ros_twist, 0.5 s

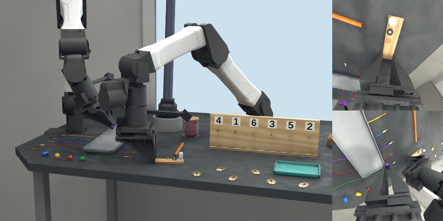R 275 -135 84, 2 47 -88, 22 86 46, 10. L 366 -5 12, -2 0 -100, 100 1 -2, 25. Camera 1566 139 398, -97 -9 -21, -9 100 0

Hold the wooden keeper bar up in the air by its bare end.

right_twist: {linear: {x: -0.025, y: -0.009, z: 0.039}, angular: {x: 0.07, y: 0.12, z: -0.18}}
right_gripper: {position: 0.007}
left_twist: {linear: {x: -0.018, y: -0.036, z: 0.101}, angular: {x: -0.27, y: -0.09, z: 0.63}}
left_gripper: {position: 0.015}
